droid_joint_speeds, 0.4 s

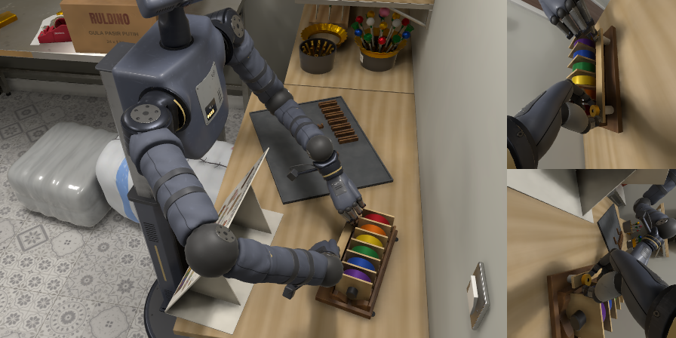R joints 85 47 -126 89 148 -39 -139, 482 -178 80, 35 27 -90, -61 79 0, 11, tips 15 28 125, 15 64 126, 7 44 74, -10 40 66, -21 39 60. L joints 23 20 -51 105 13 -62 -14, 501 20 78, 39 20 -90, -46 89 0, 12, tips 15 -29 125, 15 -68 126, 7 -43 74, -9 -40 66, -21 -39 59. Torso joints 844. Base. Camera 569 -931 1170, -25 67 -69, 95 31 -4

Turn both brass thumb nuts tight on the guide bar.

[-0.10, 0.20, 0.12, 0.33, -0.41, 0.57, 0.76, 1.00, 0.001, 0.026, -0.008, 0.002, -0.021, -0.006, 0.000, 0.001, -0.011, 0.000, 0.000, -0.013, 0.002, 0.002, -0.012, 0.38, 0.37, -0.26, -0.14, 1.24, 0.46, -1.09, 1.00, 0.003, -0.038, -0.011, 0.007, 0.047, -0.014, 0.000, 0.000, -0.008, 0.000, 0.000, -0.008, -0.001, 0.000, -0.008, -0.002, 0.000, 0.000, 0.000]
